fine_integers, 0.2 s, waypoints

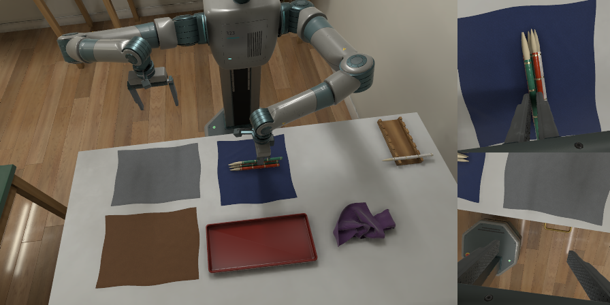R 363 -377 1072, 0 0 -100, 0 -100 0, 128. L 585 -4 918, 0 1 -100, -100 2 0, 11. Base. Camera 1136 -133 1934, -51 1 -86, 11 99 -6
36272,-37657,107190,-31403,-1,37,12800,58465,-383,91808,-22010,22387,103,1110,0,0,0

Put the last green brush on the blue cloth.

36287,-37614,107226,-31416,-2,35,12800,58408,-1488,90312,-22010,22409,35,816,4,-13,-5
